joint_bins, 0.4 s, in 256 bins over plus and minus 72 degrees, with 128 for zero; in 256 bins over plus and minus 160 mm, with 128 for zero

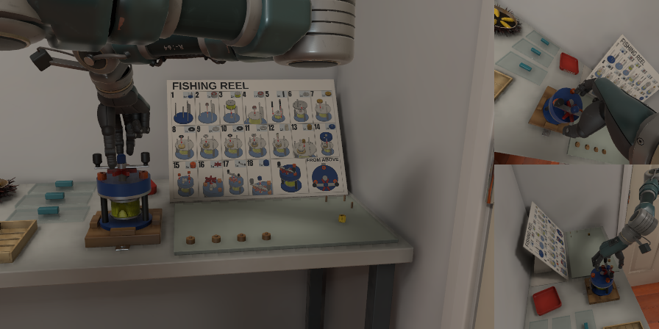R joints 77 70 -87 130 -134 74 -106, 475 -210 161, 0 0 -100, 99 -12 0, 78, tips 15 2 124, 24 93 125, 6 96 125, -10 40 67, -22 39 60. Torso joints 769. Base. Camera -369 -321 361, 96 -14 -26, -14 -99 1

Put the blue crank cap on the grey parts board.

128 128 128 128 128 128 128 109 128 141 128 128 114 128 128 114 128 128 128 128 128 128 128 128 128 128 128
